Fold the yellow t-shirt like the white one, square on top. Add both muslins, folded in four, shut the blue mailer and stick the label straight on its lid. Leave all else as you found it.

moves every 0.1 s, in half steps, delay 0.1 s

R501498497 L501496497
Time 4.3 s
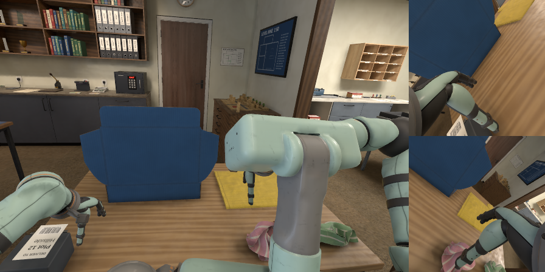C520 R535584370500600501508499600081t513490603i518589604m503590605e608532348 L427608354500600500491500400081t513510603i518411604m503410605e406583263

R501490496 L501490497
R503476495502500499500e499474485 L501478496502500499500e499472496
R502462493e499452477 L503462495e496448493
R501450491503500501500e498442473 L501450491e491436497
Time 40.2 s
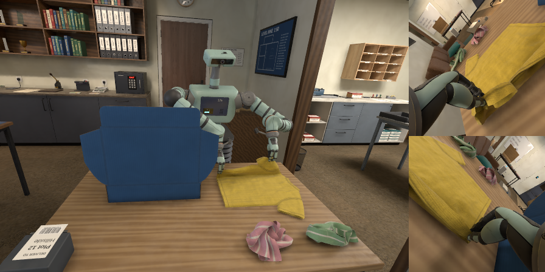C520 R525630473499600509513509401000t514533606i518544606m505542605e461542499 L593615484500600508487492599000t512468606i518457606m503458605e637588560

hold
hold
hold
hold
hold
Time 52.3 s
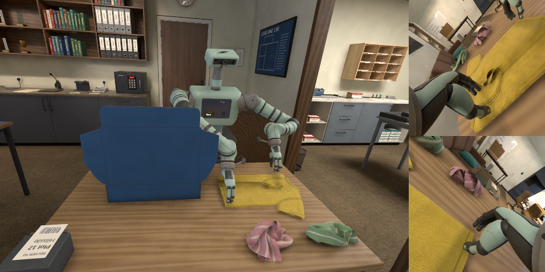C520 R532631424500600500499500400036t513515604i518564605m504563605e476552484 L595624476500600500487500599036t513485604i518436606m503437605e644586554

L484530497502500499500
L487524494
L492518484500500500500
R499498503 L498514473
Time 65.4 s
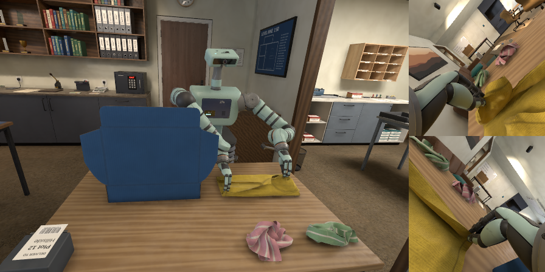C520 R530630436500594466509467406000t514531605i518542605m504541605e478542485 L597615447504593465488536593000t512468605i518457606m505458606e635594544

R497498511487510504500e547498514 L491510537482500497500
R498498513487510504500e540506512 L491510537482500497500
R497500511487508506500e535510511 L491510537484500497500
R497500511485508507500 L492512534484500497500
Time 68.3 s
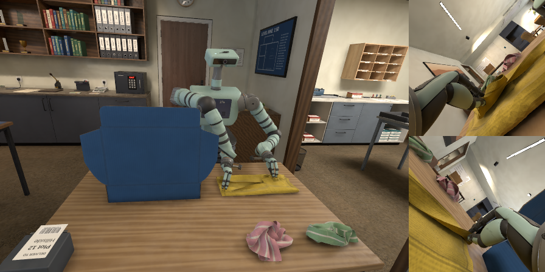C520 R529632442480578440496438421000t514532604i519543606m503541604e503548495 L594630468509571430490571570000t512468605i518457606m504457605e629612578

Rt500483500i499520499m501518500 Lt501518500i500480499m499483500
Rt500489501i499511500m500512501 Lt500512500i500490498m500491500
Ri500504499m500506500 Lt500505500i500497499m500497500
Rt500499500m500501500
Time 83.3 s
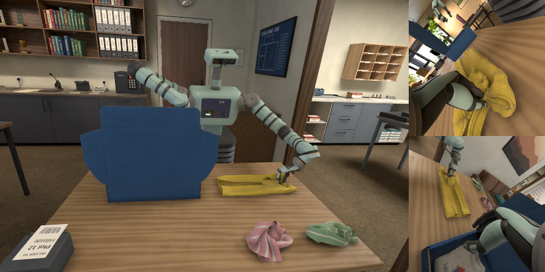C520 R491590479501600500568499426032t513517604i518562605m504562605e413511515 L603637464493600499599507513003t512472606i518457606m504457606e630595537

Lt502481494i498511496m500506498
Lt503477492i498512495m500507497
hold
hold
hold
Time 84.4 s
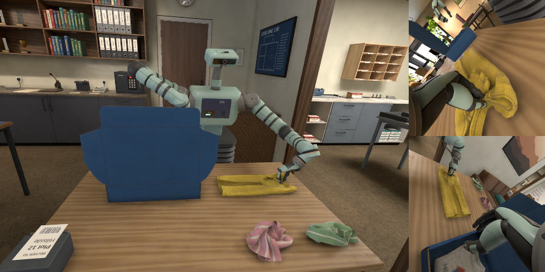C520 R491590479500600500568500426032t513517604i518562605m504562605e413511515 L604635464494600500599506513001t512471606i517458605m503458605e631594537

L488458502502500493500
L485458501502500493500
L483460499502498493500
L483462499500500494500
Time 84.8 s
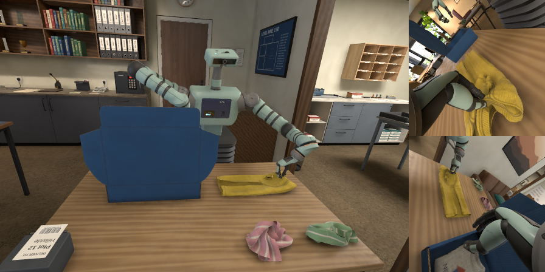C520 R491590479500600500568500426032t513517604i518562605m504562605e413511516 L601626464500600500599500513000t512471606i517459605m503458605e633590536

L481462500500500494500
L477462499502500493500
L474462498502500493500
L472464499502500493500
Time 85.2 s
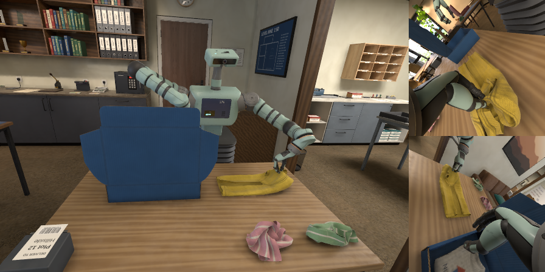C520 R491590479500600500568500426032t513517604i518562605m504562605e413511516 L597619463506600501599494513000t512472606i517459605m503458605e634586533

L470466499500500494500
L468468498500500494500i499512495
L468472498502500493500
L468476498502500493500
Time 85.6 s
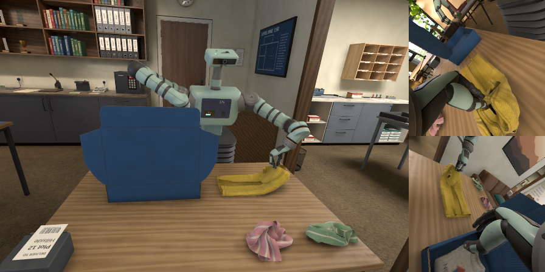C520 R491590479500600500568500426032t513517604i518562605m504562605e413511516 L590612463511599502598489513000t511472606i516459605m503458605e633581529

L468478498499500492500
L465478497499500492500
L463480497501500491500
L463484497501500491500
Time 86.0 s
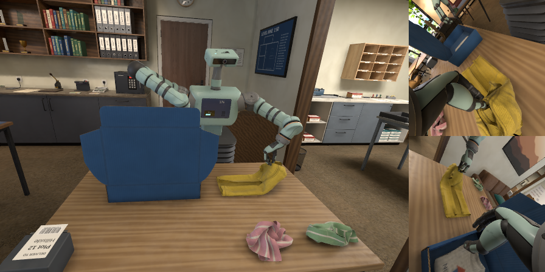C520 R491590479500600500568500426032t513517604i518562605m504562605e413511516 L583608462517598503598482513000t510472606i514459605m503458605e631578525

L459484497501500491500
L459486497501500491500
L468490498500500494500
L477492499499500496500
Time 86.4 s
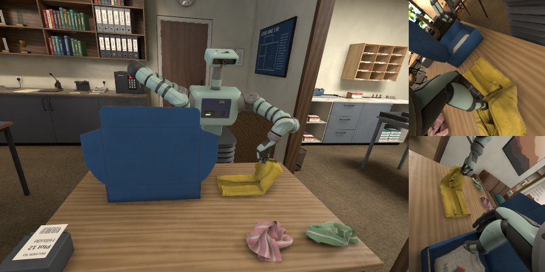C520 R491590479500600500568500426032t513517604i518562605m504562605e413511516 L575605461524597504596475513000t510472606i514459605m503458605e626575519

L488494502499500498500
hold
hold
hold
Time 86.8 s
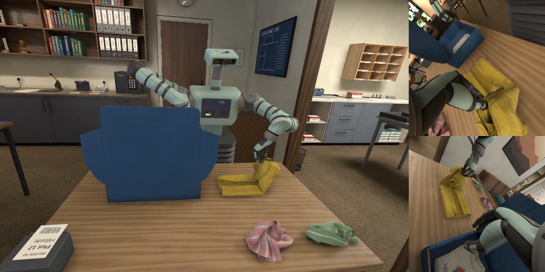C520 R491590479500600500568500426032t513517604i518562605m504562605e413511516 L573605460526597504596474513000t510472606i515459605m503458605e624574517

hold
hold
L501498502
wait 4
L492498503501500496500
L484502501501500489500
L472504499501500485500
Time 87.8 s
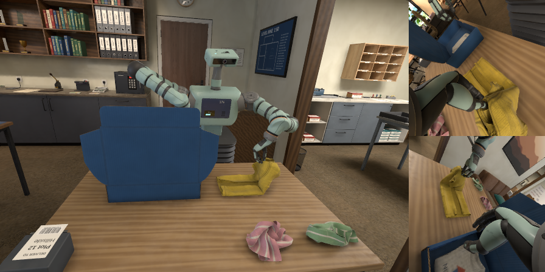C520 R491590479500600500568500426032t513517604i518562605m504562605e413511516 L572605460528596504595472513000t510472606i515459605m503458605e624574517

L465508497502500480500e461496471
L463510497503500478500
L464510499504500480500
L464510499502500480500t504477492
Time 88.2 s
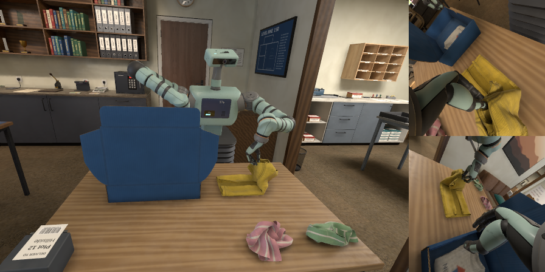C520 R491590479500600500568500426032t513517604i518562605m504562605e413511516 L565608459542591506590458512000t510472606i515459605m503458605e617572511

L466512499501500478500
L468514498501500478500
L466514499502500480500
L468514498502502480500
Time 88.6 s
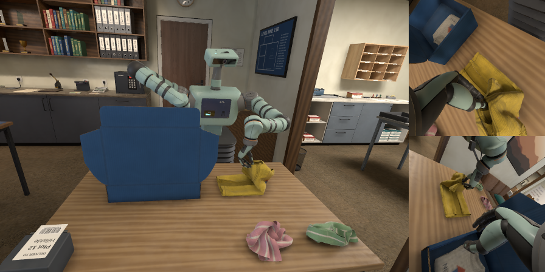C520 R491590479500600500568500426032t513517604i518562605m504562605e413511516 L558611459556583508582444511000t510472606i515459605m503458605e607569505

L468516498503502482500
L470516499501500485500
L470518499499500485500
L473522501502500487500
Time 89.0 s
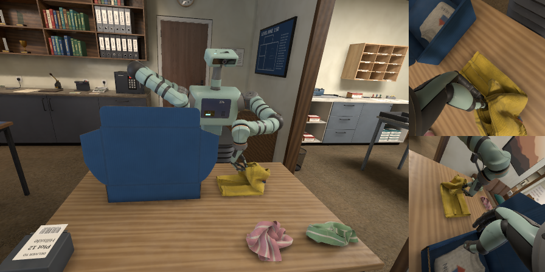C520 R491590479500600500568500426032t513517604i518562605m504562605e413511516 L551615458566574509574433509000t510472606i515459605m503458605e596568501

L475522500502500487500
L472522499499500485500
L472522499499500485500
L474522498500500487500
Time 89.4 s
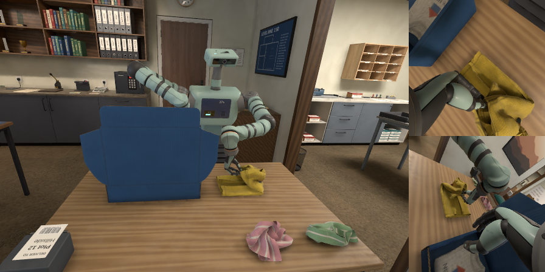C520 R491590479500600500568500426032t513517604i518562605m504562605e413511516 L545620457574566510566425508000t510472606i515460605m503459605e585569499

L475520500501502489500
L475520500501502491500
L477522499501500491500
L479518501500500494500
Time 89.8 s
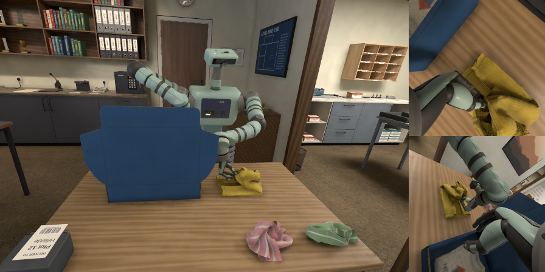C520 R491590479500600500568500426032t513517604i518562605m504562605e413511516 L539626456580560511559420507000t510472606i515460605m503459605e573571500

L486510503499500496500
L494504502499500498500
hold
hold
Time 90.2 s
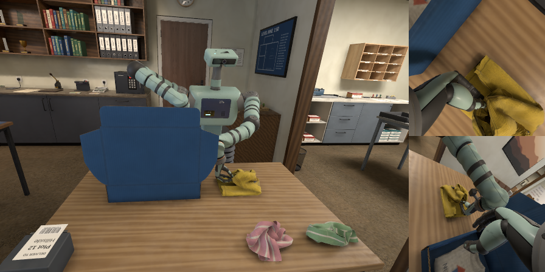C520 R491590479501600500568500426032t513517604i518562605m504562605e413511516 L536628456581557511557418507000t510472606i515460605m503459605e565572501

hold
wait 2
L504496505
hold
hold
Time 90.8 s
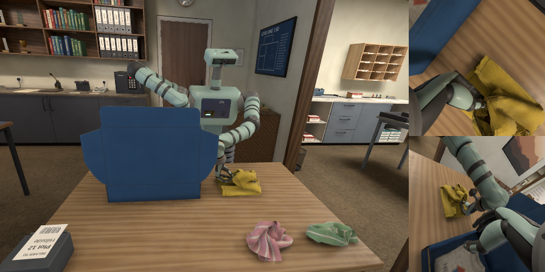C520 R491590479501600500568500426032t513517604i518562605m504562605e413511516 L536628456581557511557418507000t510472606i515460605m503459605e565572501

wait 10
Lt504480493i502508496m501503498
Lt503493497i502498500m501494500
Lt502505499i502485502m500484501
Lt501509499i501481501m500486500
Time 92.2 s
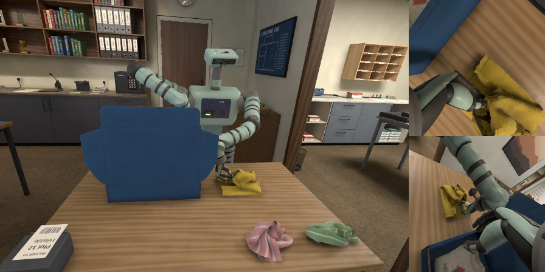C520 R491590479501600500568500426032t513517604i518562605m504562605e413511516 L537628456581557511557418507002t511471605i517458605m503456605e566572501

Lt501512499i502479499m500486500
Lt500508500i501490499m500493500
Lt500503500i500497499
Li500501500
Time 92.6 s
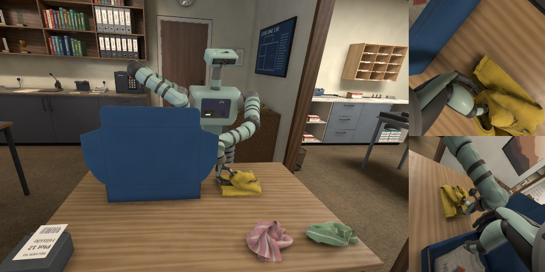C520 R491590479501600500568500426032t513517604i518562605m504562605e413511516 L537628456581557511557418507029t512481604i518439605m503440605e566572501

hold
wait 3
L497494503499500504500
L491492503497500509500
L485490501497500518500
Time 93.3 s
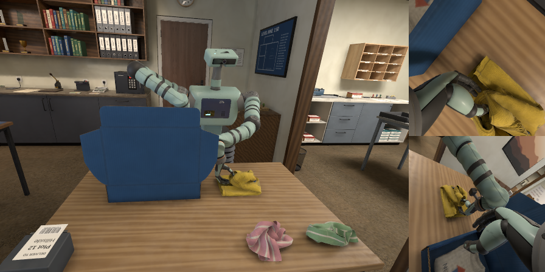C520 R491590479501600500568500426032t513517604i518562605m504562605e413511516 L536628456580559511558419507029t512481605i518440605m503440605e566572501

L478486499496500527500
L479482501495500529500
L485480501495500529500
L490476501497500530500
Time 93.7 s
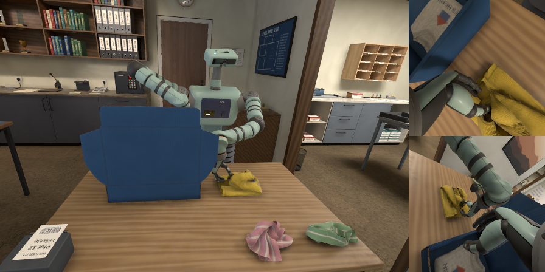C520 R491590479501600500568499426032t513517604i518562605m504562605e413511516 L531626455568573508573432510029t512481605i518440605m503440605e571572500

L490472501497500530500
L492468503496500531500
L496466501496500531500
L501464502497498528500
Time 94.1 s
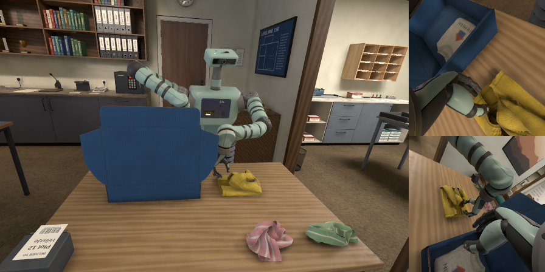C520 R491590479501600500568499426032t513517604i518562605m504562605e413511516 L528620455549587506586451511029t512481605i518440605m503440605e580573500

L505462503497496524500
L513460506498494520500
L520456508497492516500
L527452510496492514500
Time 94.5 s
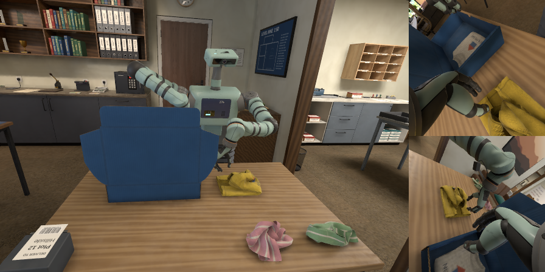C520 R491590479501600500568499426032t513517604i518562605m504562605e412511516 L529612455533594505593467516029t512481605i518440605m503440605e590574501

L533450512498490513500
L540450512498490513500
L544454513498490513500
L545460515498490513500
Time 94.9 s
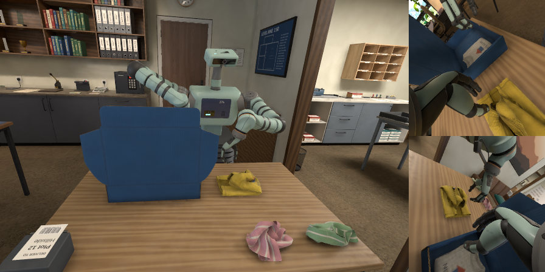C520 R491590479501600500568499426032t513517604i518562605m504562605e412511516 L536602457523597504595477523029t512481605i518440605m503440605e601572503

L547466516498490513500e547506522
L545474515497490511500
L542482513499488509500
L542488513498488507500
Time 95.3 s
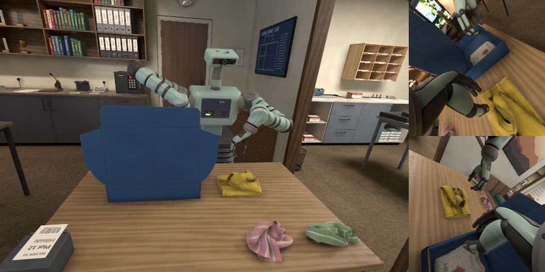C520 R491590479501600500568500426032t513517604i518562605m504562605e412511516 L545596460513599503594486531029t512481605i518440605m503440605e612572509

L545488515497486505500
L545490515497486505500
L547490514499486504500
L549490515499486504500
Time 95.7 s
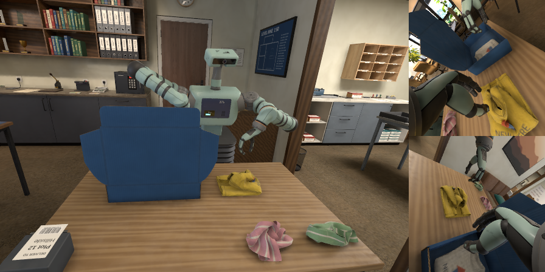C520 R491590479501600500568500426032t513517604i518562605m504562605e413511516 L555594463508600503591491541029t512481605i518440605m503440605e622573515

L550492517497486505500
L550492517497486505500
L552494517497486505500e534506539
L554494516497486505500e533508542
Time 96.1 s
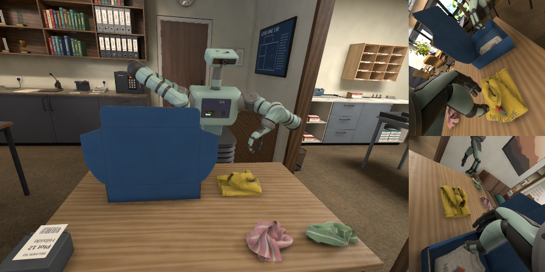C520 R491590479501600500568500426032t513517604i518562605m504562605e413511516 L566593466504600501586496551029t512481605i518440605m503440605e631573523

L556494515497486505500
L549496515499488503500
L536498513499490503500
L521498508
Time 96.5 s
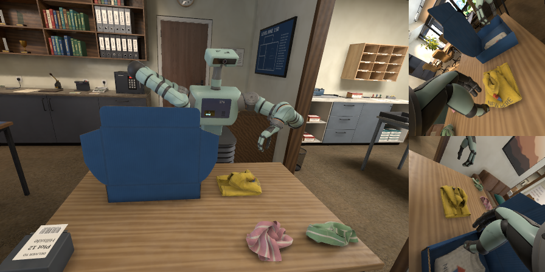C520 R491590479500600500568500426032t513517604i518562605m504562605e413511516 L577592469501600500581499559029t512481605i518440605m503440605e639573533

L508496504500498500500
L501496502
hold
hold
hold
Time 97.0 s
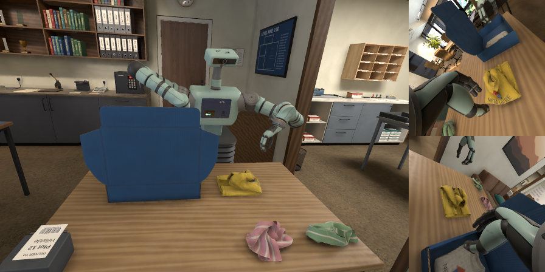C520 R491590479500600500568500426032t513517604i518562605m504562605e413511515 L579592469500600500580500561029t512481605i518440605m503440605e641573536

hold
L498498501
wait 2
R501498502
R513498500500504500500t500502500i500499500
R527498498500508500500t500511498i500493499m500497500
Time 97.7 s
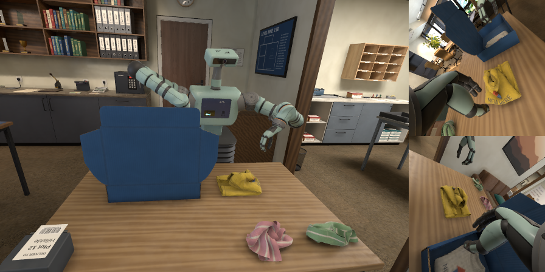C520 R492590479500600500567500426032t513517604i518562605m504562605e413511515 L579592469500600500580500561029t512481605i518440605m503440605e641573536

R544498494500512500500t500502500i500499500m500500501
R556500490500514500500t501511498i500493499m500496500
R559504487500516500500t500496501i500501500m500499500
R558506485500516500500
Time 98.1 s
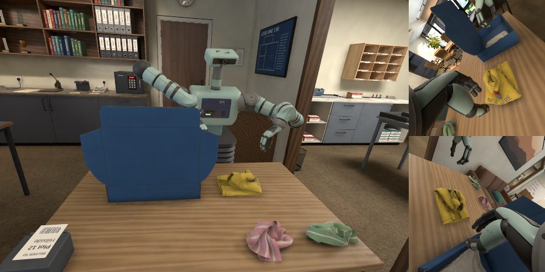C520 R502591477500600500560500420021t513525604i518557605m504560605e422509508 L579593469501600500580500561029t512481605i518440605m503440605e641573536

R556508486500516500500
R553508487498516501500
R552508485497516499500t500499500
R551510483499516498500
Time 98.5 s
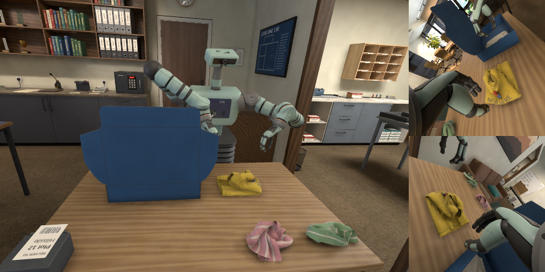C520 R514593473499600500549500413027t513520605i518559605m504559605e438509499 L579593469500600500580500561029t512481605i518440605m503440605e641573536

R549512482500516500500
R546512480500516500500
R548514480499516498500
R549516475497518499500
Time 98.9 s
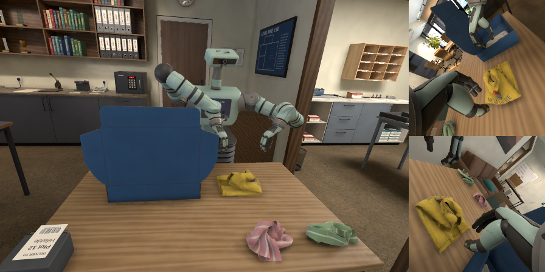C520 R526597469500600501538501408027t513519605i518559605m504559605e452512493 L579593469500600500580500561029t512481605i518440605m503440605e641573536

R550520473498520501500
R551526470500520500500
R545530470499518498500
R536534475499518498500
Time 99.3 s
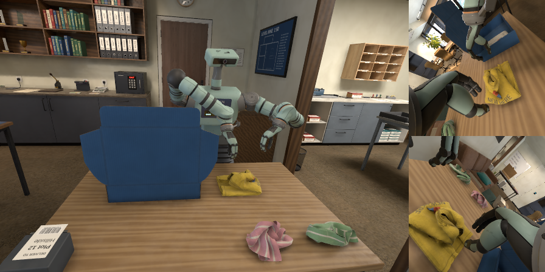C520 R537602462499600501524501403027t513519605i518559605m504559605e467517490 L579593469500600500580500561029t512481605i518440605m503440605e641573536

R522538484497516499500
R508540493497512499500
R501536497499508498500
R498530501
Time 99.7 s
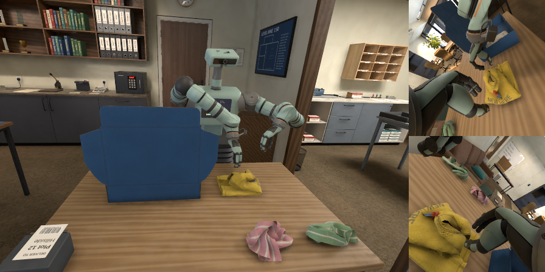C520 R542611459500600500513500401027t513519605i518559605m504559605e476525488 L579593469500600500580500561029t512481605i518440605m503440605e641573536

R499514503
R499502503
hold
hold
R495504504
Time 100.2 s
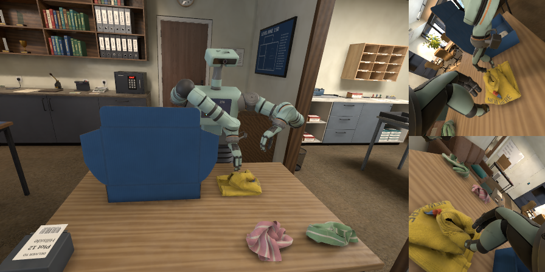C520 R542614459500600500513500401027t513519605i518559605m504559605e477528487 L579593469500600500580500561029t512481605i518440605m503440605e641573536

R494512506498500501500
R494518508
R496524506
R495528504
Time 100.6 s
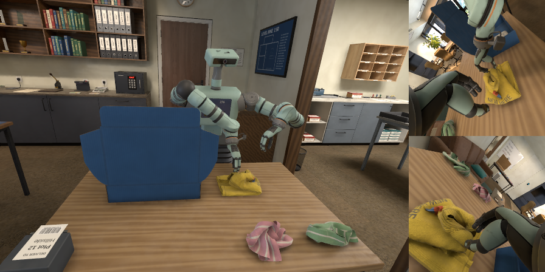C520 R542617459500600500513500401027t513519605i518559605m504559605e478529487 L579593469500600500580500561029t512481605i518440605m503440605e641573536

R497528503
R499522503
R499514503
R497506503 L497496503
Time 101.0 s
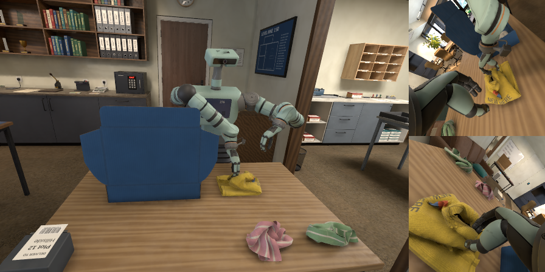C520 R542624460500600500513500401027t513519605i518559605m504559605e479534486 L579593469500600500580500561029t512481605i518440605m503440605e641573536

hold
R498496501
hold
hold
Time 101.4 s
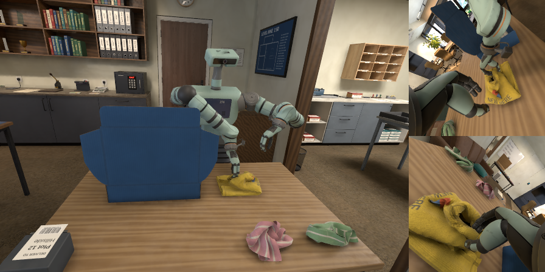C520 R541625460500600500513500401027t513519605i518559605m504559605e479535486 L579592469500600500580500561029t512481605i518440605m503440605e641573536

Rt500503500i500499500m500498500
Rt500505500i500496500m500495500
Rt500505500
Rt500505500m500495500
Rt500504500i500496500m500495500
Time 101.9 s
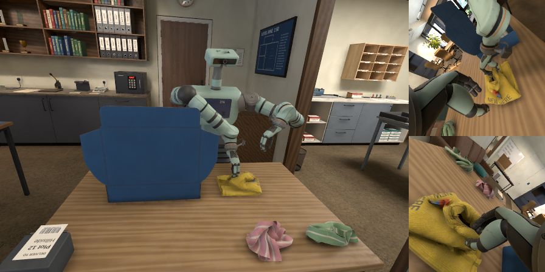C520 R542625460500600500513500401020t513523605i518556605m504556605e479535486 L579593469500600500580500561029t512481605i518440605m503440605e641573536

Rt500504500m500495500
Rt500504500i500496500m500495500
Rt500505500i500496500m500495500
Rt500505500i500496500m500495500
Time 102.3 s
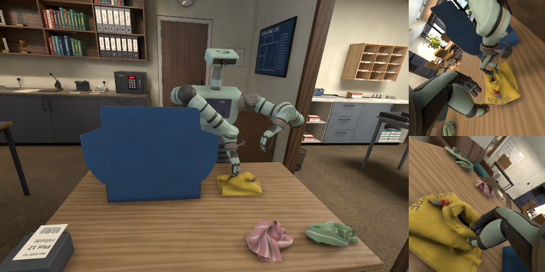C520 R542625460500600500513500401011t513528605i518552605m504550605e479535486 L579593469500600500580500561029t512481605i518440605m503440605e641573536

Rt500505500i500496500m500495500
Rt499505500i500496500m500495500
Rt499506500i500496500m500494500
Rt500506499i500495500m500494499
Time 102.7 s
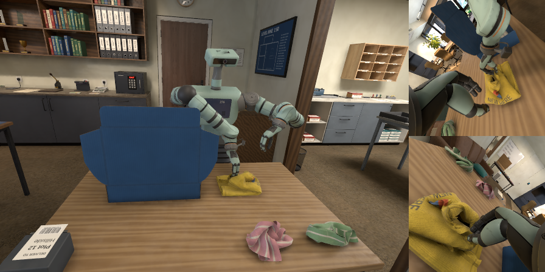C520 R542625460500600500513500401002t513532605i518548605m504545606e479535486 L579593469500600500580500561029t512481605i518440605m503440605e641573536

Rt500508499i500495500m500493499
Rt500506499i500494500
Rt500505498i500493498m500497498
Rt500507498i500497499m500496498
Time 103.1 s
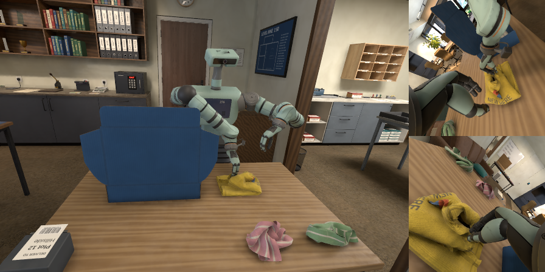C520 R542625460500600500513500401000t513532606i518545606m503542607e479535486 L579593469500600500580500561029t512481605i518440605m503440605e641573536

Rt501514496i499494498m501494497
Rt502521493i499492496m501492496
Rt502525491i499490495m501491495
hold
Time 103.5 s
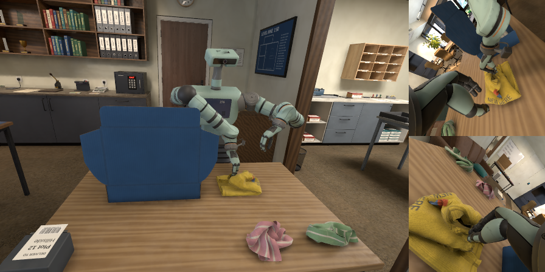C520 R542625460500600500513500401000t512532606i518541605m504542607e479535486 L579593469500600500580500561029t512481605i518440605m503440605e641573536

Ri498493497
Rt502521492
Ri497493497
Ri500490496
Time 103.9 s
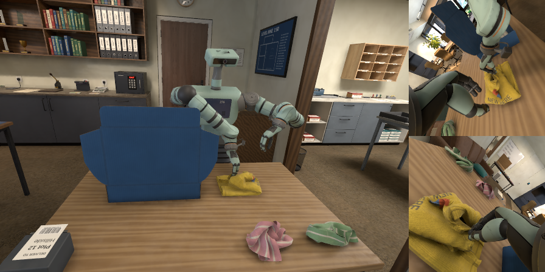C520 R542625460500600500513500401000t512535606i517540605m503543607e479535486 L579593469500600500580500561029t512481605i518440605m503440605e641573536

hold
hold
Rt502521492i496493497
Rm501488494
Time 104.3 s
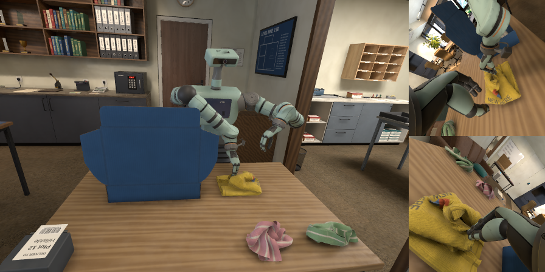C520 R542625460500600500513500401000t513536606i521537604m503544607e479535486 L579593469500600500580500561029t512481605i518440605m503440605e641573536

hold
Rt502522492i498491496
hold
hold
